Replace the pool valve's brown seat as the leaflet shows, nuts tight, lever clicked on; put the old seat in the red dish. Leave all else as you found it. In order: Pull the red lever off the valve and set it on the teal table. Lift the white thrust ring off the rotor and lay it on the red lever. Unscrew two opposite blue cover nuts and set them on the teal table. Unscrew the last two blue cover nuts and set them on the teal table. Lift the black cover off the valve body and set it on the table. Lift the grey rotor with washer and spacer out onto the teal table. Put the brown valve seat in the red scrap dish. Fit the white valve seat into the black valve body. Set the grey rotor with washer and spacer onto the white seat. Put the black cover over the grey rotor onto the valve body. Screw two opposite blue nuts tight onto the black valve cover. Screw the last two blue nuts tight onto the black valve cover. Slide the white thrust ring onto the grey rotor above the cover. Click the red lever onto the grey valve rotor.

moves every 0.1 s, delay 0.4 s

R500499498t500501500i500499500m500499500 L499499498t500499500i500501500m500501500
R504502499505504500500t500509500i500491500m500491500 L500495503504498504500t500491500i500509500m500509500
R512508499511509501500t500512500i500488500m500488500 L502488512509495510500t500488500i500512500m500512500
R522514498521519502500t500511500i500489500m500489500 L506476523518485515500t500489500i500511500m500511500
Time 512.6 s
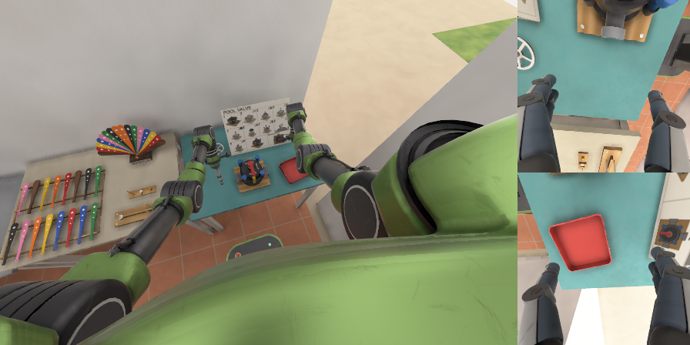C565 R548717389500600500469500595126t500425646i512574647m488574647e546632324 L445716355500600500531500405126t500575645i512426647m488426647e442632290 E482564

R530517495529530503500t500510499i500490499m500490499 L511462532527474516500t500489500i500511500m500511500
R529515485531541504500t500511500i500489500m500489500 L515452531531462510500t500489500i500511500m500511500
R521510471528548504500t500511500i500489500m500489500 L516445525532454499500t500489500i500511500m500511500
R504505455518549505500t500512500i500488500m500488500 L514447514528455490500t500489500i500511500m500511500
R486504440506547505500t500511500i500489500m500489500 L511455505522462485500t500489500i500511500m500511500
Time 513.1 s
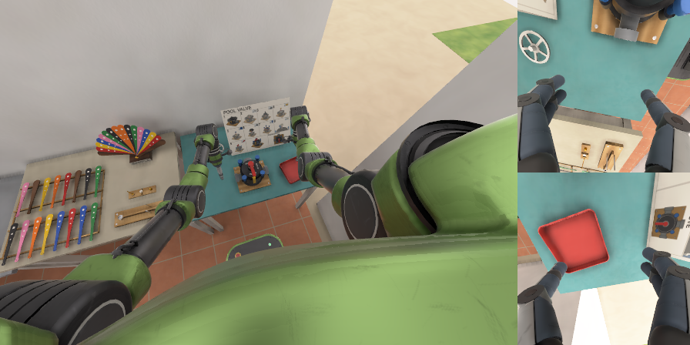C565 R552720389500599512480488597107t500437646i512561647m488561647e548636318 L446713360489599510538513408107t500563646i512439647m488439647e444634287 E482564

R475503438496539505500t500511500i500489500m500489500 L507468500514474486500t500489500i500511500m500511500
R472504443490529504500t500511500i500488500m500488500 L503482498507485490500t500489500i500511500m500511500
R478503459490518503500t500512500i500488500m500488500 L501492499t500489500i500512500m500512500
R487503476t500512500i500488500m500488500 Lt500495499i500504499m500504499
Rt500502500i500499500m500499500 Lt500482496i500514498m500514498
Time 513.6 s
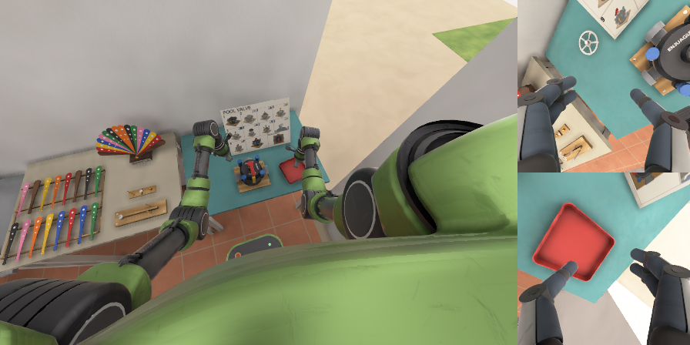C565 R556723378511593536538463584073t500454646i512544647m488544647e550652289 L451694370479591536579538451074t500546646i512455647m488455647e445644273 E482564

Rt500512497i500490498m500490498 Lt500497499i500503499m500503499
Rt500505500i500495500m500495500 L500499498t500484496i500513498m500513498
Rt500513497i500490498m500490498 Lt500505502i500498501m500498501
Rt500524491i500480494m500480494
Rt500498501i500501501m500501501
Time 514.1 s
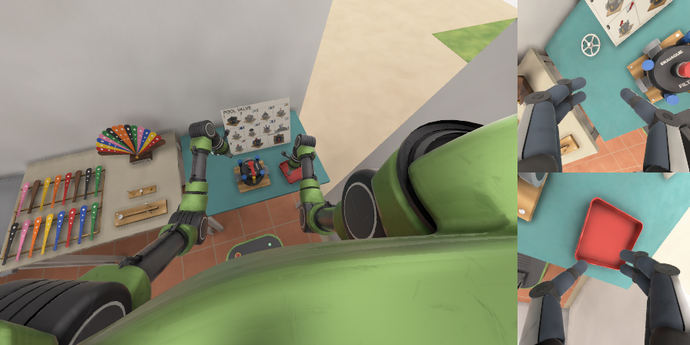C565 R550725364515596524556472578047t500468646i512531647m488531647e549654279 L452691370481591537585534460042t500529644i512470646m488470646e444646270 E482564

Ri500506502m500506502
R499498498 L499499498
hold
hold
hold
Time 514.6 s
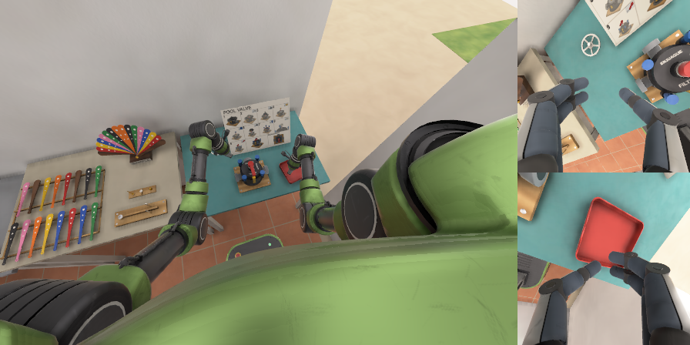C565 R550725364515596524556472578018t500484642i512518645m488518645e549654279 L452691369481591538585534460044t500531646i512470647m488470647e444646270 E482564

hold
B500495499
B501484497
B503469493
B504457491
B504451489
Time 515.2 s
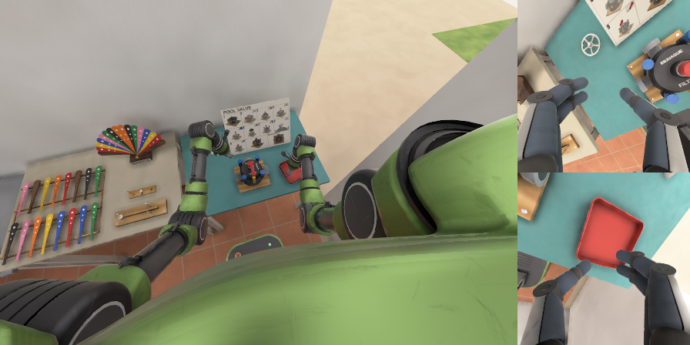C565 R549724364515596524556472578035t500473646i512526647m488526647e548654279 L452690369481591538585534460045t500532646i512470647m488470647e444646270 E482564

L506499502500500501500 B504452490
B503460491
B502475495
hold
L491499494501500499500
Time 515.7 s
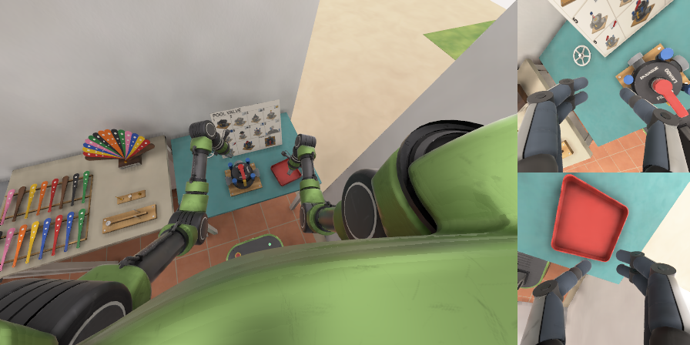C564 R551724365515596524556472578035t500473646i512526647m488526647e550654279 L453691370482591538585534460045t500532646i512470647m488470647e446646270 E482564

hold
hold
hold
hold
hold
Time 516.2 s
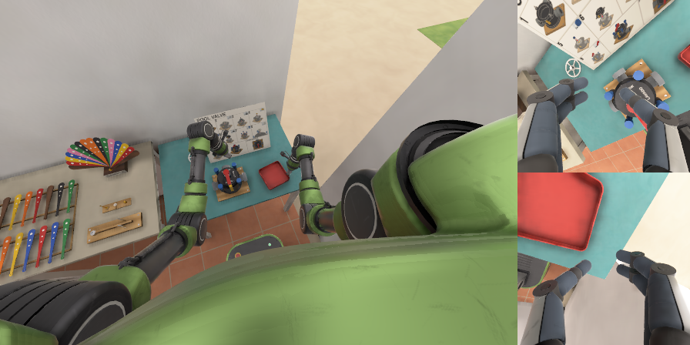C565 R547724363514596524556472578035t500473646i512526647m488526647e546654277 L449690368481591538585534460045t500532646i512470647m488470647e442646268 E482564

hold
hold
hold
hold
hold
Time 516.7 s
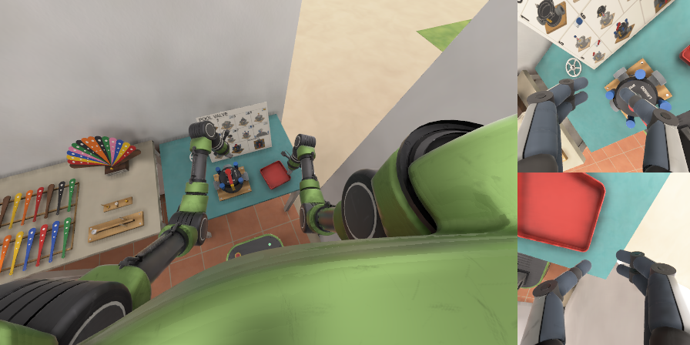C565 R549725364515596524556472578035t500473646i512526647m488526647e548654278 L451690369481591538585535460045t500532646i512470647m488470647e443646269 E482564

hold
hold
E512497
E536491
E561485
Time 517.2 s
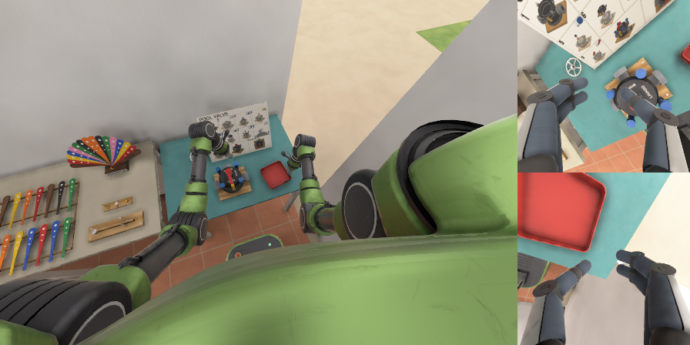C565 R550724364515596524556472578035t500473646i512526647m488526647e549654279 L452690369481591538585534460045t500532646i512470647m488470647e445646269 E482564

E573483
E560486
hold
hold
hold
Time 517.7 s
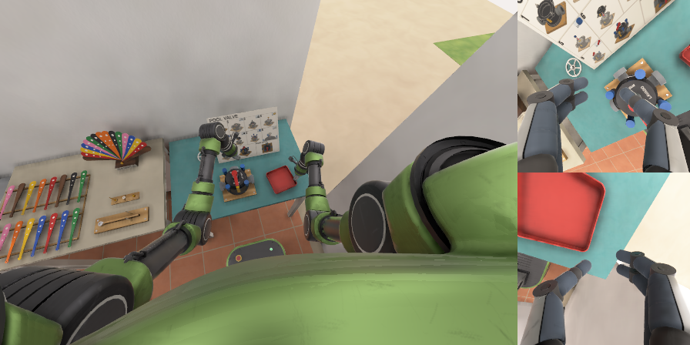C563 R563725358517596522564472571035t500473646i512526647m488526647e553654273 L466691373485591540580534451045t500532646i512470647m488470647e448646274 E488563

hold
hold
hold
R498498499500501500500 L498499499499500500500
R494495502501505501500 L494496501493499500500
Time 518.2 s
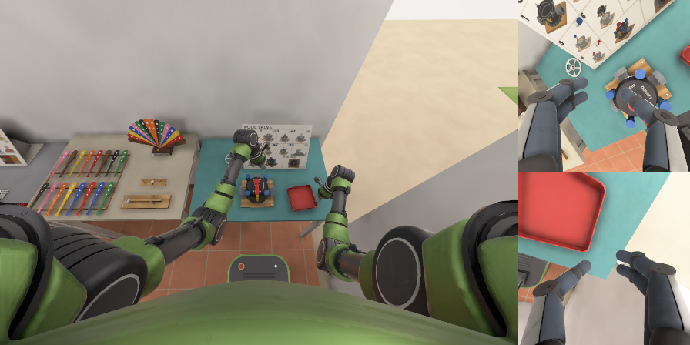C560 R587726341521596518578472556035t500473646i512526647m488526647e560655260 L496692376494591542568534436045t500532646i512470647m488470647e458647283 E500560

R487491505502511502500 L489492502486497501500
R478486512502519505500 L484491500478488500500
R469482518501526507500 L483494496474479499500
R461479521499531510500 L489504487476469497500
R455477521498533512500 L499516477482462495500
R451475518496533515500 L509526467489457494500
R449474514494531516500 L516531460493455492500
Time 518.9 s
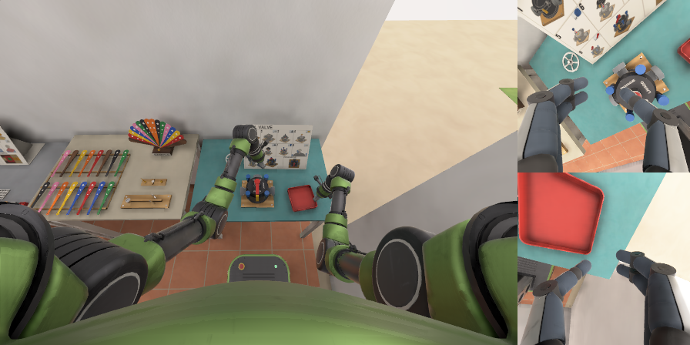C560 R584724342521596517583473549035t500473646i512526647m488526647e559655260 L494690377492595531570527435045t500532646i512470647m488470647e458644289 E500560

R453476510494526516500 L518528461496460492500
R460479507494521513500 L516522467498467492500
R473486505496513509500 L511514479499479495500
L506507489500489497500
hold
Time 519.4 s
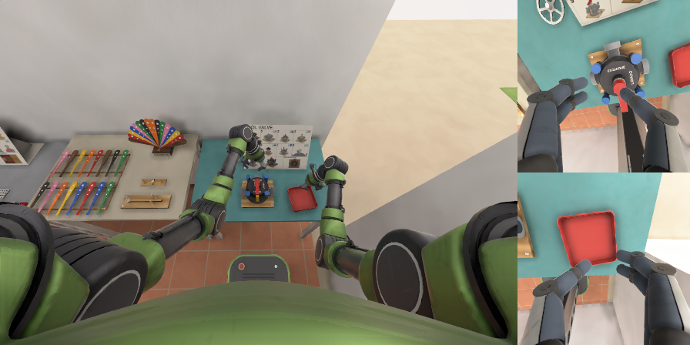C560 R568716350512599507599488510036t500473646i512526647m488526647e559655263 L493696367491600503595510471045t500532646i512470647m488470647e457645287 E500560

hold
L500499498
hold
hold
hold
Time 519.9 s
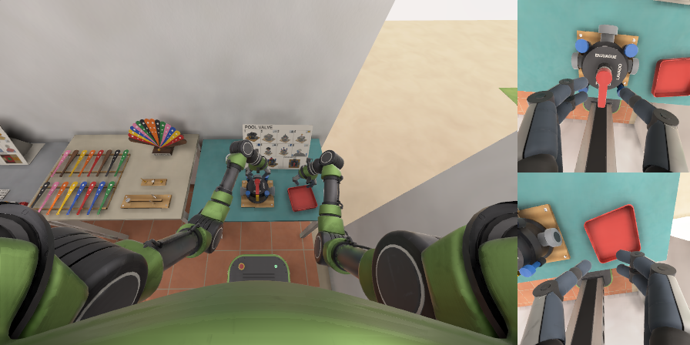C560 R557710352500600500600500492036t500473646i512526647m488526647e558654266 L498702360497600499600503500045t500532646i512470647m488470647e455650278 E500560

L499508499
L499518500
L499528499
L499533499
L500533499
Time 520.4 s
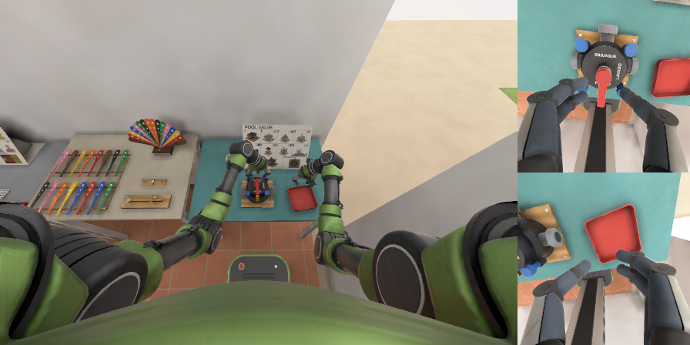C560 R557710352500600500600500492036t500473646i512526647m488526647e558654266 L498702359497600500600503500045t500532646i512470647m488470647e455650277 E500560

L500530499501500499500
L500521499
hold
hold
hold
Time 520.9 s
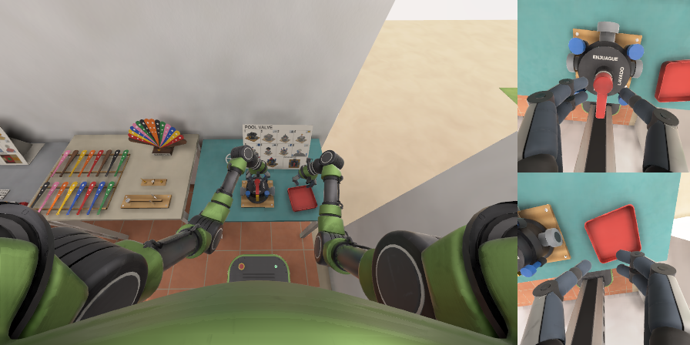C560 R557710352500600500600500492036t500473646i512526647m488526647e558654265 L498712359497600499600503500045t500532646i512470647m488470647e455650277 E500560

hold
hold
Lt500495500i500505500m500505500
hold
Lt500494500i500505500m500505500
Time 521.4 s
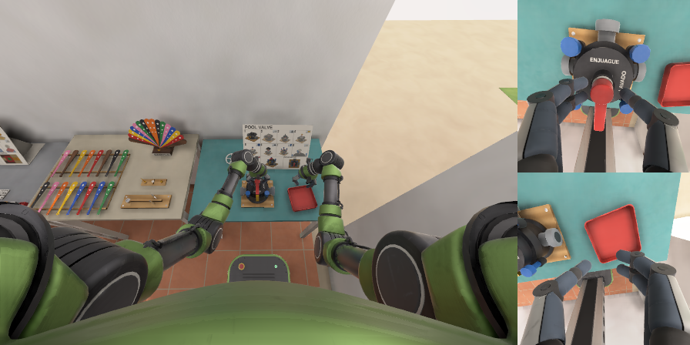C560 R557710352500600500600500492036t500473646i512526647m488526647e558654266 L498717359498600500600502500045t500532646i512470647m488470647e455650277 E500560

Lt500494500i500505500m500505500
Lt500494500i500505500m500505500
Lt500494500i500505500m500505500
Lt500494500i500505500m500505500
Lt500497500i500505500m500505500
Lt500493498i500505499m500505499
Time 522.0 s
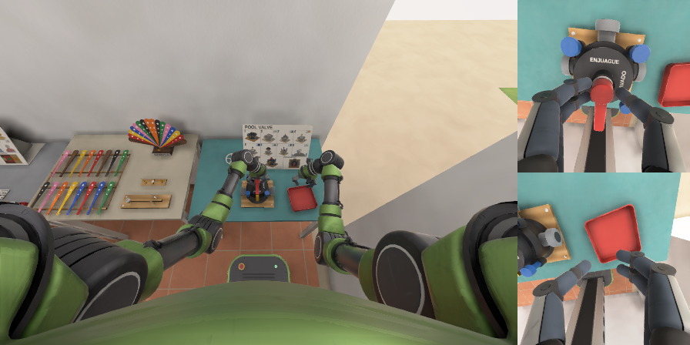C560 R557710352500600500600500492036t500473646i512526647m488526647e558654265 L498717359498600500600502500032t500525646i512476647m488476647e455650277 E500560

Lt500479490i500516494m500515494
Lt500467481i500526488m500525488
Lt500464478i500529486m500529486
L499497499i500530486
L499494499t500466480
L499491499t500471484i500527488m500525489
L499488499t500473486i500525489m500523490
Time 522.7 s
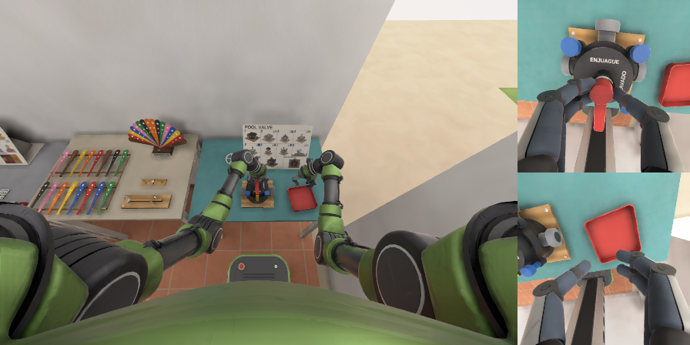C560 R557710352500600500600500492036t500473646i512526647m488526647e558654265 L498718359498600500600502500021t500518644i512480646m488481646e455650277 E500560

L500483500t500469483i500528487m500526488
L499480498t500470484i500528488m500526489
L497480498t500475488i500523490m500521491
L493480498t500476489i500523491m500520492
L481486496501500500500
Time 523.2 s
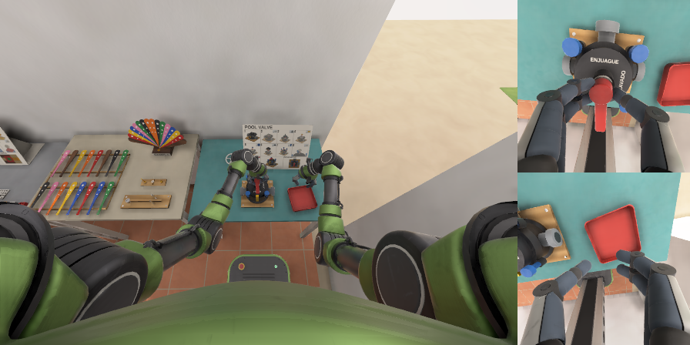C560 R557710352500600500600500492036t500473646i512526647m488526647e558654265 L498715359498600500600502500021t500518644i512479647m488481646e455650277 E500560

L463494493
L447503490503500500500
R499499498 L435509487503500500500
L431516486504500500500
L431522486503500501500
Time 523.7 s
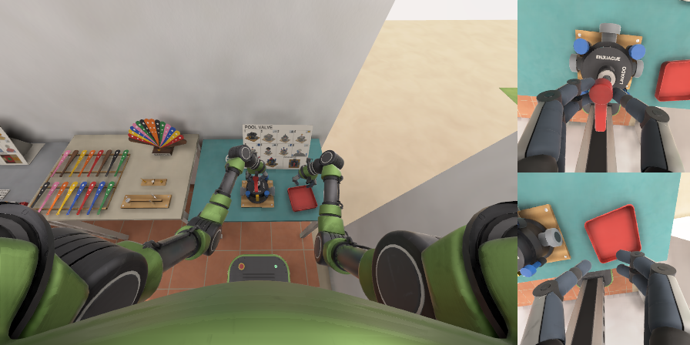C560 R557710352500600500600500492036t500473646i512526647m488526647e558654265 L495709359498600501600502500021t500518644i512479647m488481646e454651276 E500560

L435531488503500501500
L440540489503500501500t500474488i500525490m500522491
L446549490t500475488i500524490
L451555490503500501500t500473487i500526489m500523490
L455558491t500470484i500529487m500526488
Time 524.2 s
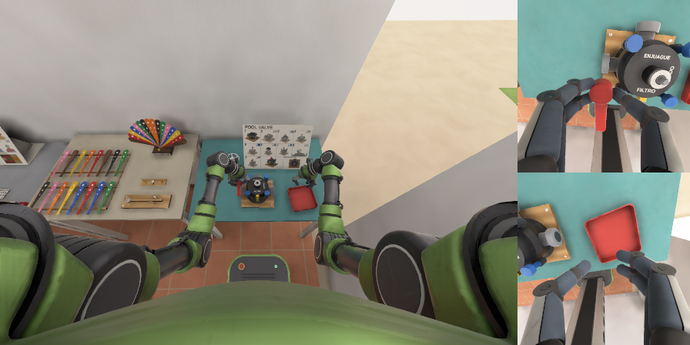C560 R557710352500600500600500492036t500473646i512526647m488526647e559654266 L471714355498600505600502500021t500518644i512479647m488481646e447654267 E500560

L457560491503500500500t500467481i500531485m500529486
L462557492
L469552493
L478543495
L488535496501500501500
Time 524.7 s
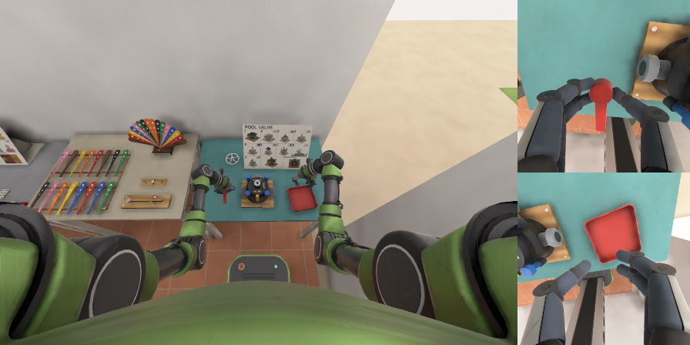C560 R557710352500600500600500492036t500473646i512526647m488526647e559654266 L451734352498600508600502500020t500518644i512480647m488481646e443655263 E500560

L494525498
L499518499
L500511499t500469484i500530486m500527488
Lt500475488i500526489m500523491
Lt500477490i500524490m500521492
